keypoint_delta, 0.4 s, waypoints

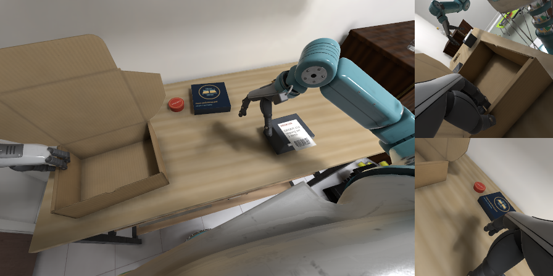R 146 394 324, 0 96 -27, -51 23 83, 96, tips 15 -12 123, 21 106 124, 4 106 125. L -424 434 193, -6 99 16, -94 0 -34, 10, tips 15 -32 125, 21 -58 126, 4 -58 126. Base. Camera 534, 0 83 56, 100 0 0

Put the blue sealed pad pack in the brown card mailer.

R500500500 L501457500471500491528500511t500513500i500484500m500483500 B500500500
